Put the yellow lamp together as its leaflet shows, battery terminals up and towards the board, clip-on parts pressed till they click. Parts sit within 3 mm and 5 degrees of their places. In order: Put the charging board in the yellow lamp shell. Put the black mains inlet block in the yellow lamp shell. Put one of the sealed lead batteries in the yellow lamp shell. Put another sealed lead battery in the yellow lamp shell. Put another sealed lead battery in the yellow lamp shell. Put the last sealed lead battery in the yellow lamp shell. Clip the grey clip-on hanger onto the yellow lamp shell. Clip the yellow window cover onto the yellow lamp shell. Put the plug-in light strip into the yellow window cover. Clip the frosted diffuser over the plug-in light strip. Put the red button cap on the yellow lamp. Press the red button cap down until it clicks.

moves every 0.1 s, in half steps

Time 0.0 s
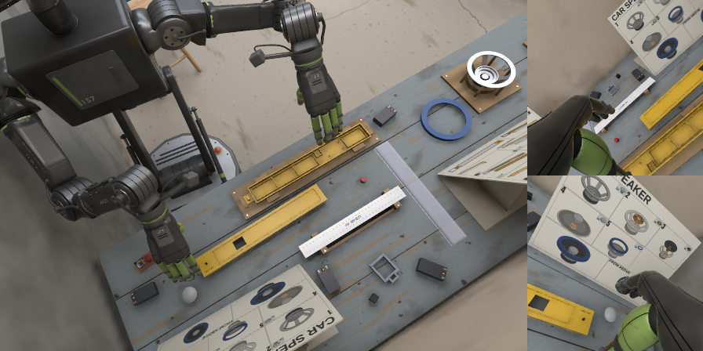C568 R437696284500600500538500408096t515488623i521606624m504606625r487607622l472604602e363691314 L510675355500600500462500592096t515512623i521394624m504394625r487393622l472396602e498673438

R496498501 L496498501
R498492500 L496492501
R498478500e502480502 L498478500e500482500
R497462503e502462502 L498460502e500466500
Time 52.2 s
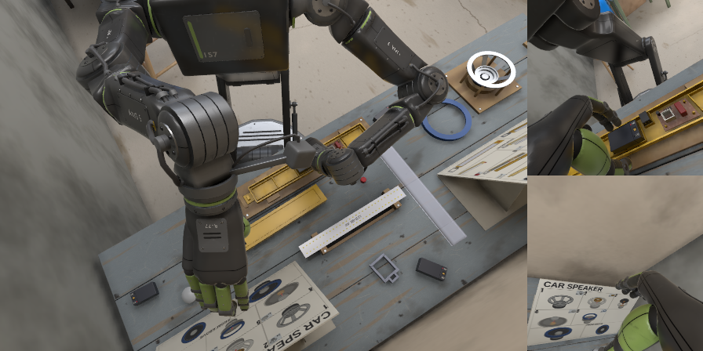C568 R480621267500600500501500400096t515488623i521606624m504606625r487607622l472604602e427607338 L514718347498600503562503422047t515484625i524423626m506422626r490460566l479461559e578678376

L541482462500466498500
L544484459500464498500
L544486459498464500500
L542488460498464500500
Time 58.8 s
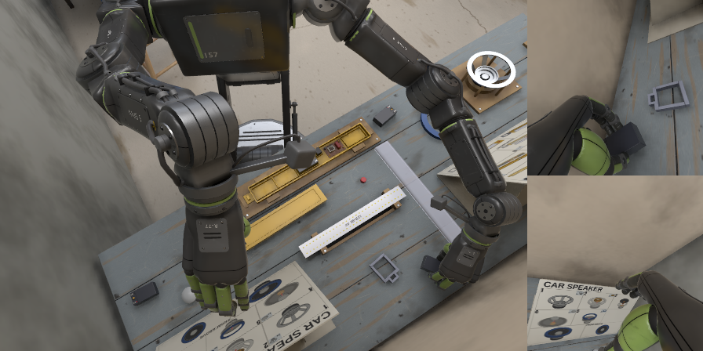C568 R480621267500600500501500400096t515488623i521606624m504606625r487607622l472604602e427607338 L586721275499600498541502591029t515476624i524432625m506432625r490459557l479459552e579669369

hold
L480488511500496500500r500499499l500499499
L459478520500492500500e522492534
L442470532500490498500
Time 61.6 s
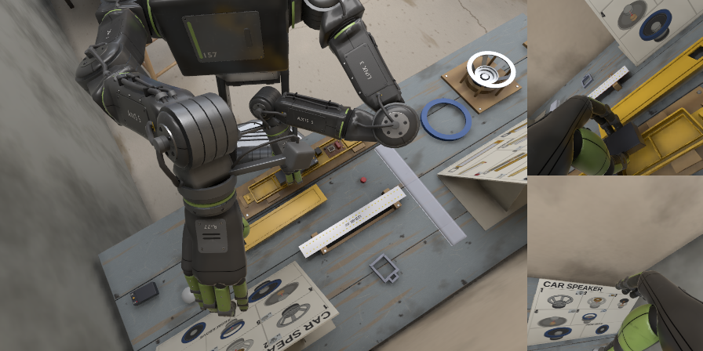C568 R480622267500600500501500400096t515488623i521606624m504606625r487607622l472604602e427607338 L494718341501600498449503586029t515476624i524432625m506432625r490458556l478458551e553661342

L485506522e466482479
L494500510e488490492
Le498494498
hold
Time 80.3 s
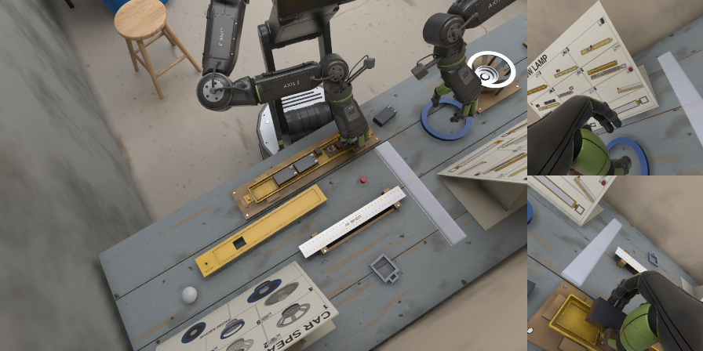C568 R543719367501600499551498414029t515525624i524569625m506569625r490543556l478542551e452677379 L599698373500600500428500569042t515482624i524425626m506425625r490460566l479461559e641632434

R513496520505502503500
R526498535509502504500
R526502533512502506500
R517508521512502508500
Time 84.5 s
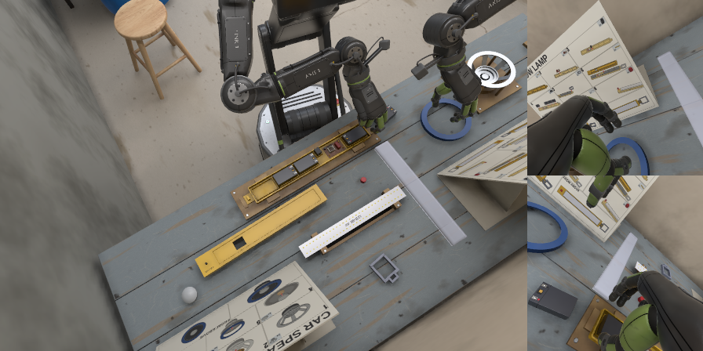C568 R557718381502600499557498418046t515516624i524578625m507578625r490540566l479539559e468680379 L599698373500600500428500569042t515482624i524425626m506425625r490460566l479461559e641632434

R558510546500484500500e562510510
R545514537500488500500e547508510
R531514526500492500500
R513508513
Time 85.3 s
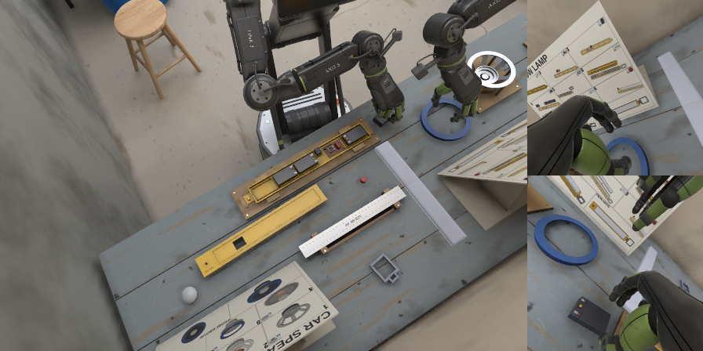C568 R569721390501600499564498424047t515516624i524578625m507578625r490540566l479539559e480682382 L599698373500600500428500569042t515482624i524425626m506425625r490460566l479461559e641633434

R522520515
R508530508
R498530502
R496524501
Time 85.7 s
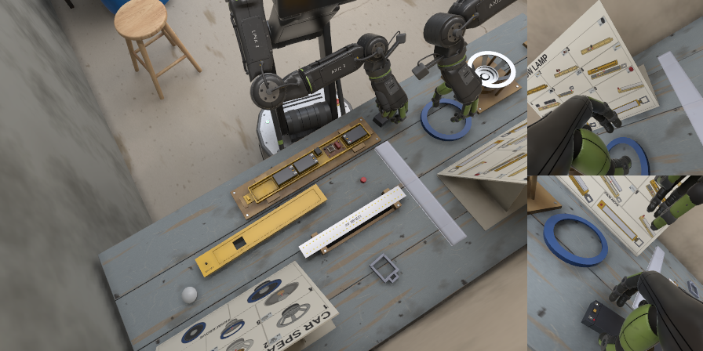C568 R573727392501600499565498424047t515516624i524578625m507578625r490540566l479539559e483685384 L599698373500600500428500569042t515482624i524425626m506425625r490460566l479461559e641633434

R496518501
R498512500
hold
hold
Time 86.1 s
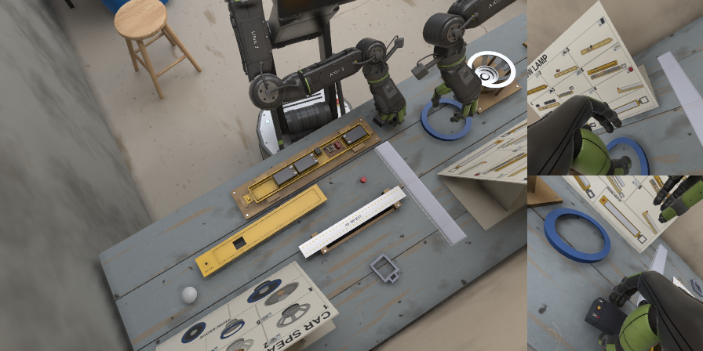C568 R573730392501600499565498424047t515516624i524578625m507578625r490540566l479539559e482687385 L599698373500600500428500569042t515482624i524425626m506425625r490460566l479461559e641633434

Rt500505500i500495500m500495500
hold
Rt500505500i500495500m500495500
Rt500504500i500495500m500495500
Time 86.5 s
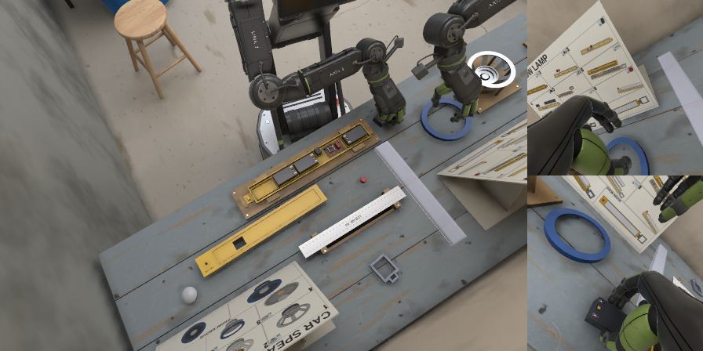C568 R573730392501600499564498424036t515521624i524572625m506572625r490540566l479539559e482687385 L599698373500600500428500569042t515482624i524425626m506425625r490460566l479461559e641633434

Rt500504500i500496500m500495500
Rt500504500i500496500m500495500
Rt500504499i499498500m500498499
Rt501515496i499494498m499494497r500500498l500500498
Rt502525492i498489497m499489495r500500497l501500497
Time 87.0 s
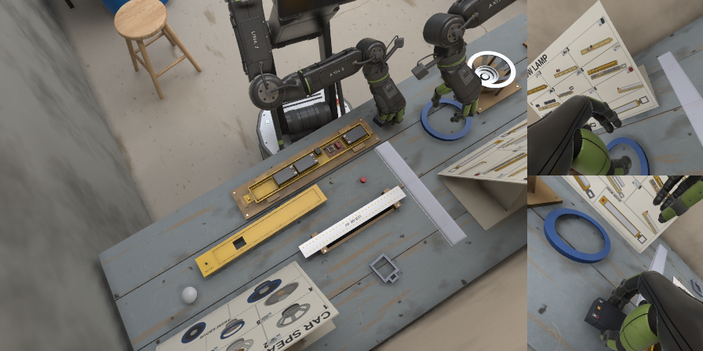C568 R573730392501600499564498424031t515523624i524569625m506569625r490540566l479539559e482687385 L599698373500600500428500569042t515482624i524425626m506425625r490460566l479461559e641633434

Rt502528491i499487496m499487495r500500497
Ri499486496m500486495r500500497l501501497
R498494500r500500497
R498488500r500500497l500500498
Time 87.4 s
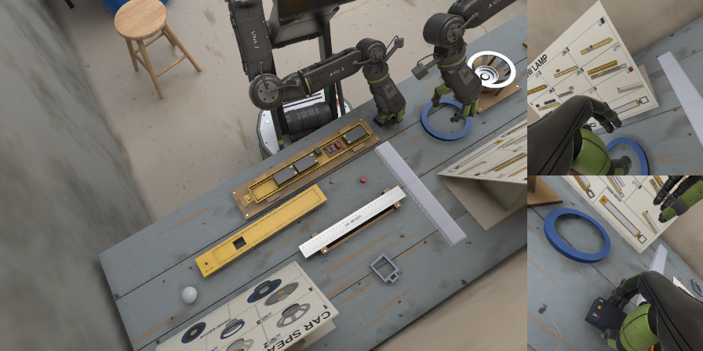C568 R573730392501600499564498424029t515525624i524569625m507569625r490540561l479540555e482687385 L599698373500600500428500569042t515482624i524425626m506425625r490460566l479461559e641633434

R498478502r500500497l500500498
R498470502
R498462500r500501497l500501498e508480488
R496458499498498500500
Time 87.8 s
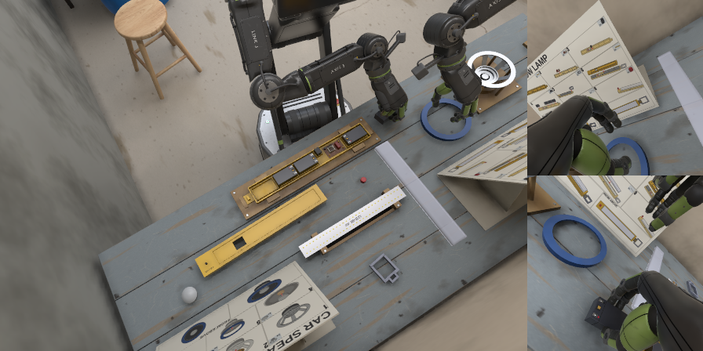C568 R573725392502600499564498424029t515525624i524569625m507569625r490540558l479540553e483684383 L599698373500600500428500569042t515482624i524425626m506425625r490460566l479461559e641632434

R489458488500494500500
R480460474500490500500t503527491r499501499l500501499
R468462458500484500500
R462466451500480500500
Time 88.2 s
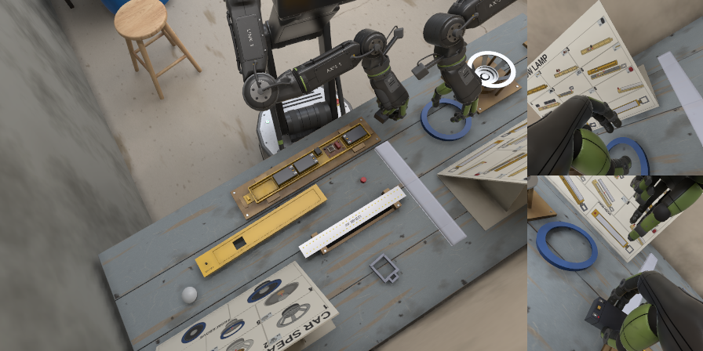C568 R569716386501600498570498429029t515525624i524569625m507569625r490542557l478541551e478679379 L599698373500600500428500569042t515482624i524425626m506425625r490460566l479461559e641632434

R465478455500482500500r500502499
R474490467502486498500
R486496483
hold
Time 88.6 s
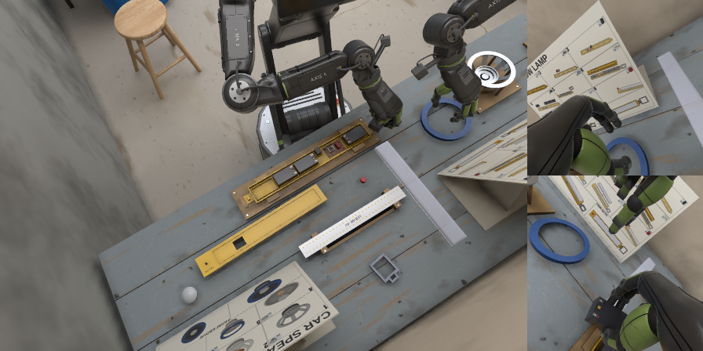C568 R564714379502600499577498436029t515525624i524569625m507569625r490543556l478541551e468675376 L599698373500600500428500569042t515482624i524425626m506425625r490460566l479461559e641632434

R498498500
hold
hold
hold
R497498503
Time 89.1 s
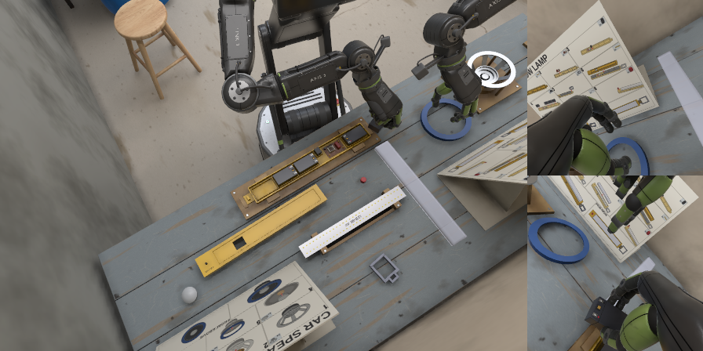C568 R563714378502600499577498436029t515525624i524569625m507569625r490543556l478541551e468675376 L599698373500600500428500569042t515482624i524425626m506425625r490460566l479461559e641632434

hold
hold
hold
B501499497
B505496487
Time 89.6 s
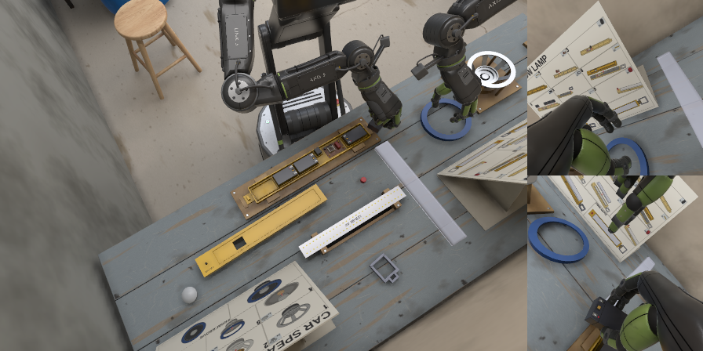C568 R563714378502600499576498436029t515525624i524569625m507569625r490543556l478541551e468675376 L598698373500600500428500569042t515482624i524425626m506425625r490460566l479461559e641632434

B511493472
R495500497500500500500 B517489458
B521485445
B524481436
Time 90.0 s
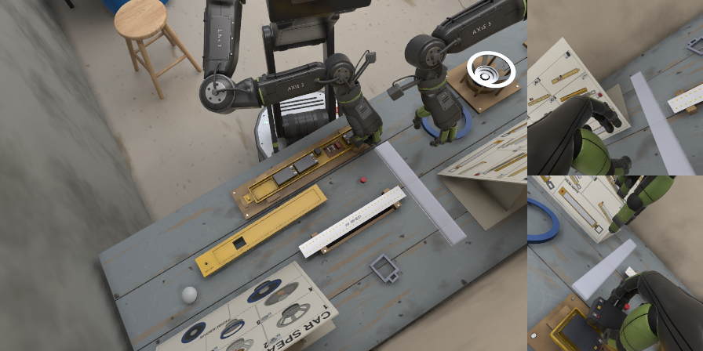C568 R546714364501600499567498426029t515525624i524569625m507569625r490543556l478541551e454675376 L580698354500600500438500579042t515482624i524425626m506425625r490460566l479461559e633632412

B526480430
B528479427
B528479428
R501496504 B526480431
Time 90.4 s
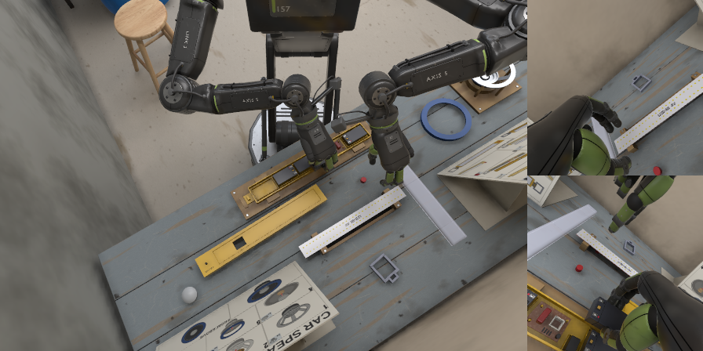C568 R516714347501600498549498413029t515525624i524569625m507569625r490543556l478541551e429675378 L547698330500600500457500590042t515482624i524425626m506425625r490460566l479461559e612632376

B523482437
B520485446
B516489459
B511493473
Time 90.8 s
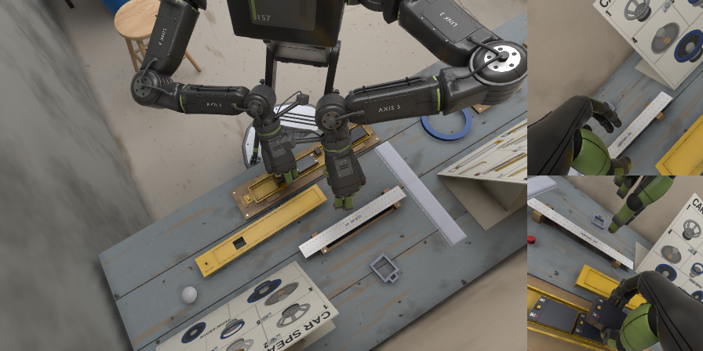C568 R494714340501600498536498407029t515525624i524569625m507569625r490543556l478541551e411675384 L522698318501600500471500596042t515482624i524425626m506425625r490460566l479461559e591632352

B505497487
hold
hold
hold
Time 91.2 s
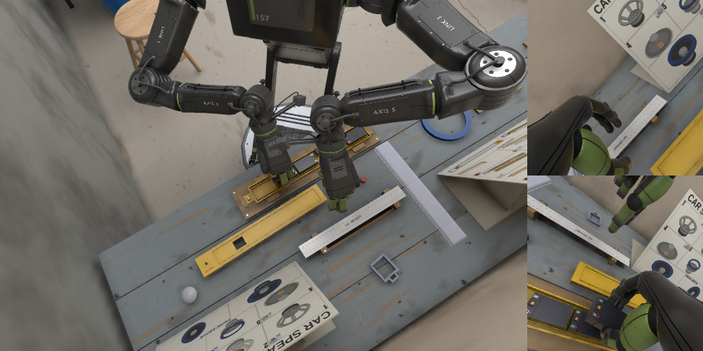C568 R493714340501600498535498406029t515525624i524569625m507569625r490543556l478541551e409675385 L521698317500600500472500596042t515482624i524425626m506425625r490460566l479461559e588632348

hold
hold
hold
hold
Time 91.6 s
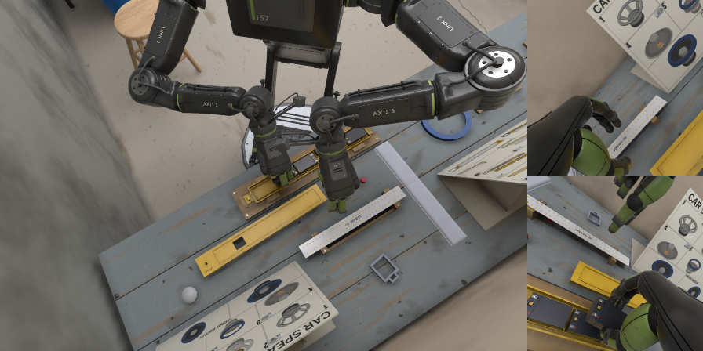C568 R492714339501600498535498406029t515525624i524569625m507569625r490543556l478541551e409675385 L520698317500600500472500596042t515482624i524425626m506425625r490460566l479461559e587632348

hold
R484496491500494500500
R468496478500488500500
R454506468500484500500
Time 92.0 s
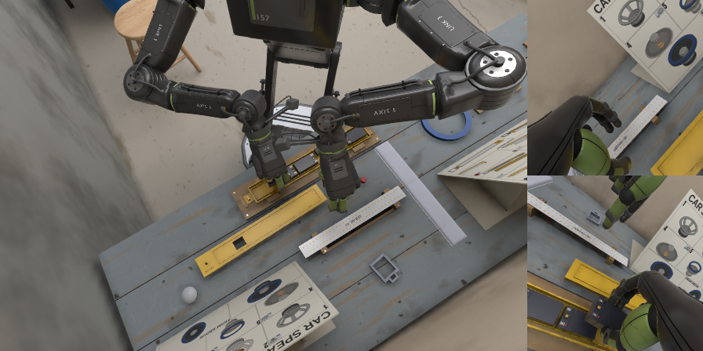C568 R488714336501600498540498409029t515525624i524569625m507569625r490543556l478541551e406674386 L521698317500600500472500596042t515482624i524425626m506425625r490460566l479461559e588632348

R451518466500482500500
R459522472498484498500
R471520482498488498500
R484512493
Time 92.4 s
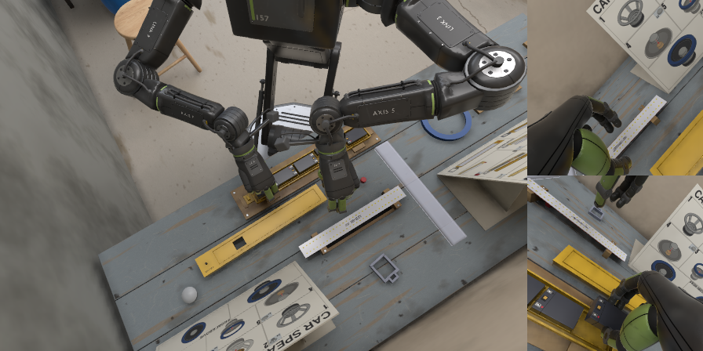C568 R480719330501600498550498413029t515525624i524569625m507569625r490543556l478541551e400673389 L520698317500600500472500596042t515482624i524425626m506425625r490460566l479461559e588632348

hold
R500498502
hold
R498498502
R496498511505500505500
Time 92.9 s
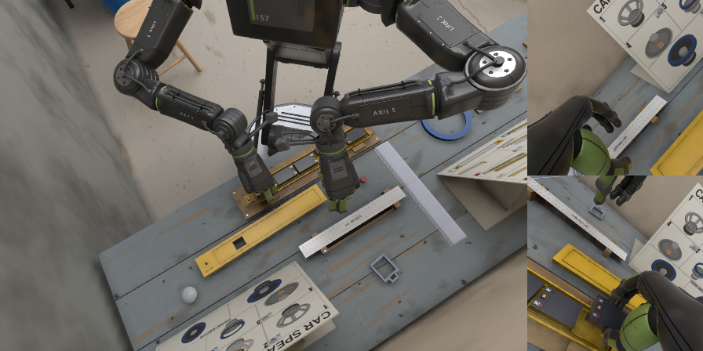C568 R480719330501600498550498413029t515525624i524569625m507569625r490543556l478541551e399673390 L520698317500600500472500596042t515482624i524425626m506425625r490460566l479461559e588632348

R496498517512498508500 L498498502
R497502515512498508500
R498508509510498506500
R499514504512500508500
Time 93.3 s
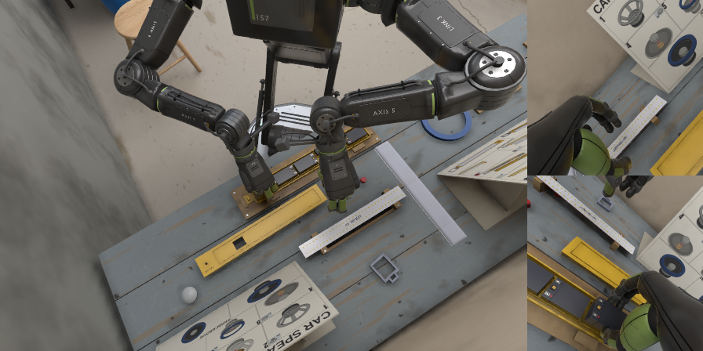C568 R479721333495600507551508414029t515525624i524569625m507569625r490543556l478541551e401671388 L520698317500600500472500596042t515482624i524425626m506425625r490460566l479461559e588632348

R500518500514500507500
R502516500
R498510500502500502500
R496506501
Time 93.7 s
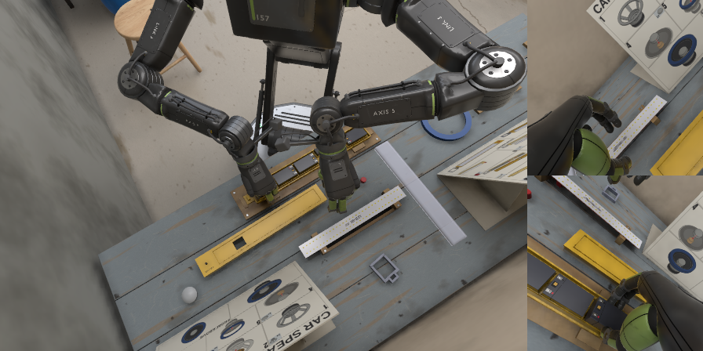C568 R479725332492599513550515415029t515525624i524569625m507569625r490543556l478541551e403671386 L520698317500600500472500596042t515482624i524425626m506425625r490460566l479461559e588632348

R498504500
R502502502
R504500501
R502500500498500498500
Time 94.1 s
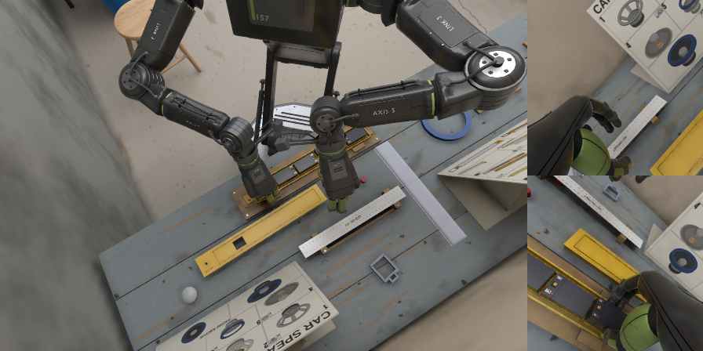C568 R480725332492599512550514415029t515525624i524569625m507569625r490543556l478541551e404672386 L520698317500600500472500596042t515482624i524425626m506425625r490460566l479461559e588632348

R500500500493500497500
R497500503488500492500e485504514
R495500507483500489500
R494502510481500490500t504527491m499487496
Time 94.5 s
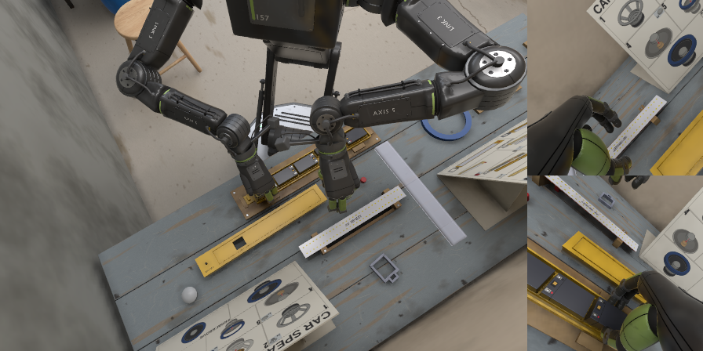C568 R480726332498600503551503414029t515525624i524569625m507569625r490543556l478541551e401673389 L520698317500600500472500596042t515482624i524425626m506425625r490460566l479461559e588632348

R496504509486500491500
R495504507493500495500
R497506505498500498500
hold
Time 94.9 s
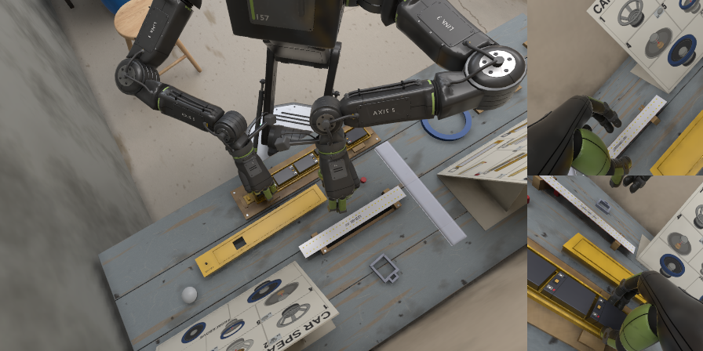C568 R479727333501600497551497414029t516525624i524569625m506569625r490543556l478541551e398676393 L520698317500600500472500596042t515482624i524425626m506425625r490460566l479461559e588632348

hold
R498502502 Lt500506500i500494500m500494500
R498500502t502521494i498489497m499490496 Lt500510500i500489500m500489500
Rt500507498i499496499m500497499
Rt500499500i500501500m500501500
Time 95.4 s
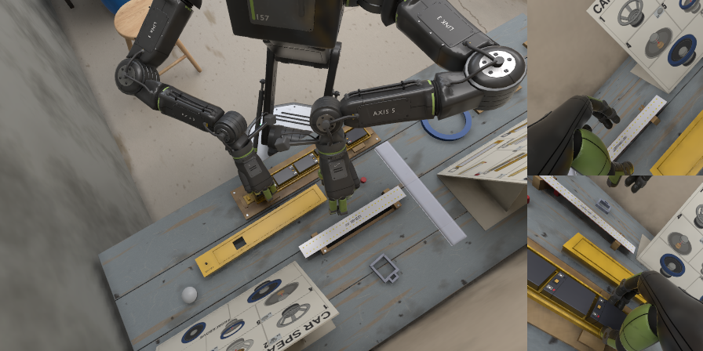C568 R479727333501600498551497414030t516524624i524570625m506569625r490543556l478541551e398676393 L520698317500600500472500596060t515490624i524415626m506416625r490460566l479461559e587632348

Rt500497500i501503500m500503500 Lt500502500
Rt500495500i500505500m500505500
Rt500494500i500505500m500504500r500498503l500499502
Rt499494500i499502500r500499503l500498505
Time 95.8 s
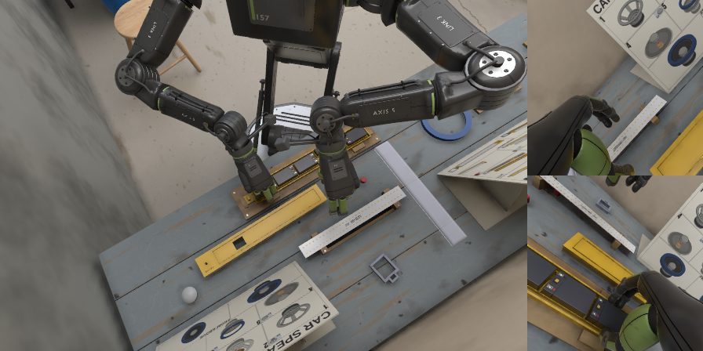C568 R479727333501600498551498414039t516520624i524575625m506574625r490543557l478541552e398676393 L520698317500600500472500596063t515492624i524414626m506414625r490460566l479461559e587632348

Rt499497500r500498506l500499504
R500496502t499500500r500499504
R500490502l501500502
R500480502r500500502
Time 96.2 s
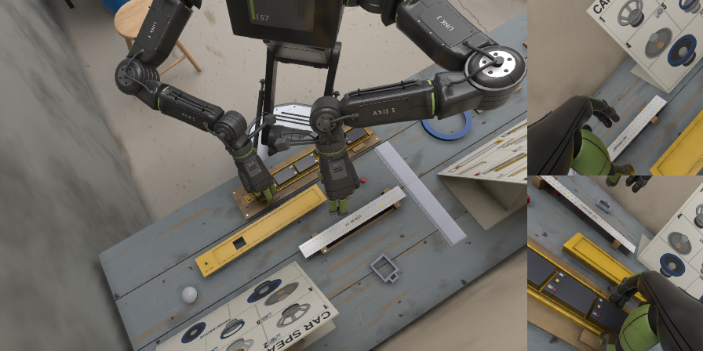C568 R479727333501600498551497414042t515518624i523575625m506575625r490541562l478540556e398676393 L520698317500600500472500596063t515492624i524414626m506414625r490460566l479461559e587632348

R498468502r500500502l500500502
R497462503r500500502l500500502 L500496502500502500500
R483462506r500500502 L508494492500508500500
R465464508 L520492479500514500500
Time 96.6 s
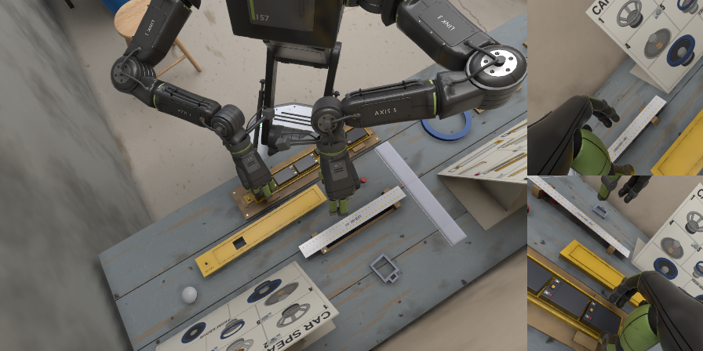C568 R478720333501600498551497414042t515518624i523575625m506575625r490541565l478540559e396672392 L521698316500600500474500597063t515492624i524414626m506414625r490460566l479461559e589632349

R447462512 L530494469500522500500
R432460516l501499501e446462533 L538496461500530500500
R418456517 L544502457500534500500
R410456519 L545508455498536500500
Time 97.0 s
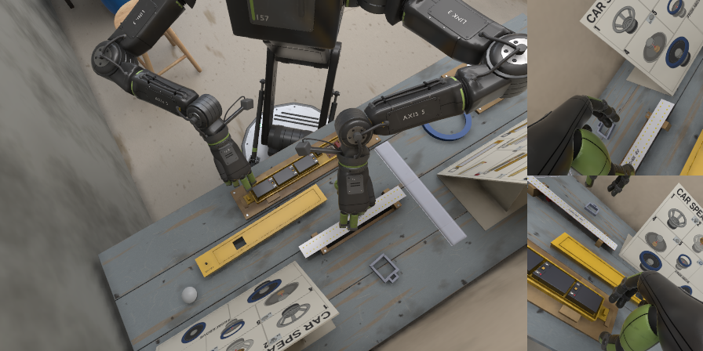C568 R464711336501600497551497414042t515518624i523575625m506575625r490541565l479539560e385665400 L529698308500600501495499600063t515492624i524414626m506414625r490460566l479461559e599633356

R408460521502500500500r500500501 L545514453498536500500
R404466522 L545518453500536500500
R404468520 L543522453500536500500
R402470520 L545524453500538500500e513502513
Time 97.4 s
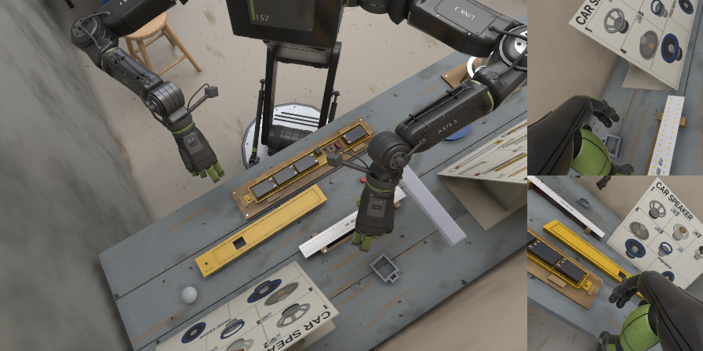C568 R443704340501600498551498414042t515518624i523575625m506575625r490541566l479539560e374657414 L538702297500600500522499598063t515492624i524414626m506414625r490460566l479461559e606635362

R402474520502500502500 L545526455500538500500
R400476521 L545528453498536500500
R402480520 L543534455498536500500
R402482520 L545534455500536500500
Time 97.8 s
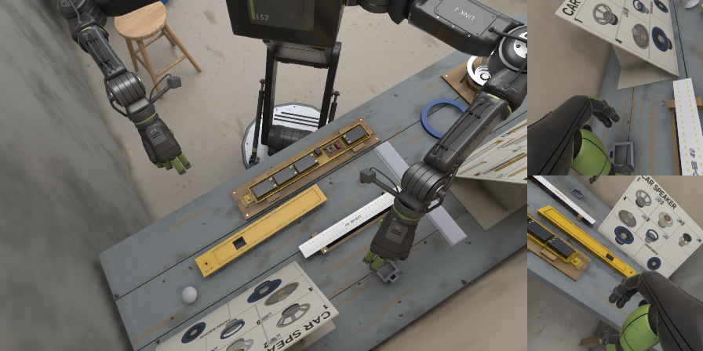C568 R422699344500600499551499414042t515518624i523575625m506575625r490541566l479539560e368651429 L547709286500600501547500588063t515492624i524414626m506414625r490460566l479461559e606637362

R401488523 L547538452500536498500
R404490522502500500500 L543540453498536498500
R412494518 L538540459498534500500
R424500515 L533538464498530500500
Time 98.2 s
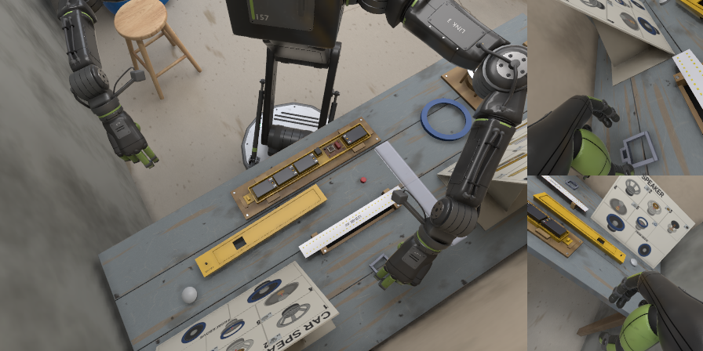C568 R401697348501600500551499414042t515518624i523575625m506575625r490541566l479539560e366647441 L556718276500600500568500573063t515492624i524414626m506414625r490460566l479461559e601645358

R440504514 L527534473500524500500
R460502511 L521526483500516500500
R477500507 L512512491
hold
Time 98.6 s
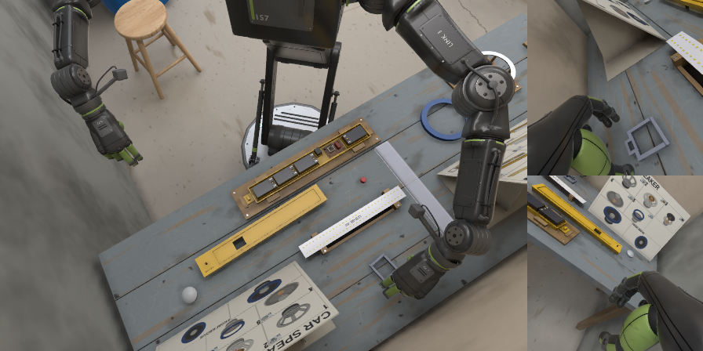C568 R391698350501600500551500414042t515518624i523575625m506575625r490541566l479539560e365646445 L561724271499600501577500564063t515492624i524414626m506414625r490460566l479461559e595652354

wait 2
L500498502
hold
R502498502
hold
R502498502
